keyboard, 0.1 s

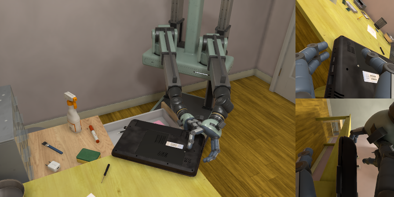R 223 751 828, 30 10 -95, 3 -99 -10, 126, tips 0 -75 146, 12 73 148, -12 71 148. L 201 709 715, -52 37 -77, -80 -52 30, 66, tips 0 42 145, 12 -41 146, -12 -40 147. Camera 1000, 0 55 84, 100 -1 0

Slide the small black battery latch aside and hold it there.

L> d1 s1 x1
